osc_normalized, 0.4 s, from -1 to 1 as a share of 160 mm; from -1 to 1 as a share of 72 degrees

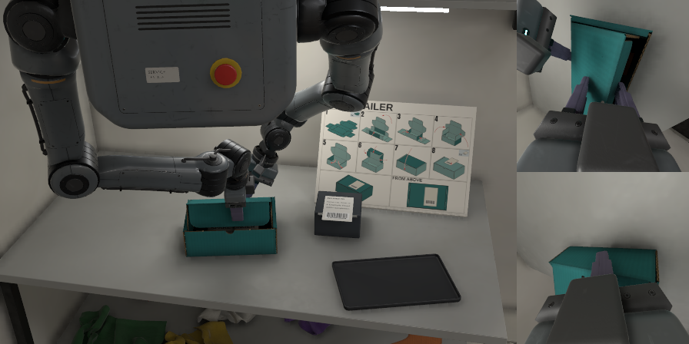R 477 -45 69, -5 43 -90, -1 -90 -43, 0. L 351 -34 125, 43 0 -90, -90 -2 -43, 51. Base. Camera -990 -120 994, 87 2 -50, 0 -100 -3

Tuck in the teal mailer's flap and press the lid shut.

[0.000, 0.000, 0.000, 0.000, 0.000, 0.000, 1.00, -0.044, -0.007, -0.054, 0.000, 0.025, 0.000, -0.64, 0.000, 0.000, 0.000]
